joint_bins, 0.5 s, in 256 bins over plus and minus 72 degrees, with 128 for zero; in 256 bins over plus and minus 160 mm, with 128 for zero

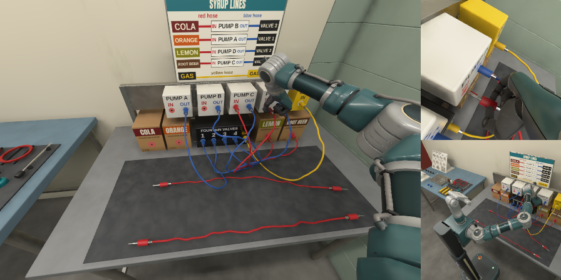R joints 102 43 -95 71 67 -96 118, 674 -325 223, 23 18 -96, 4 -98 -17, 4, tips 18 33 106, 19 59 108, 6 45 62, -10 43 56, -22 42 51. Torso joints 599. Base. Head -6 41. Camera 137 -11 568, 75 -8 -66, -10 -99 0

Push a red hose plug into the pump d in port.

127 125 128 123 128 129 126 0 128 128 128 128 128 128 128 128 128 128 128 128 128 128 128 128 128 128 128 128 128
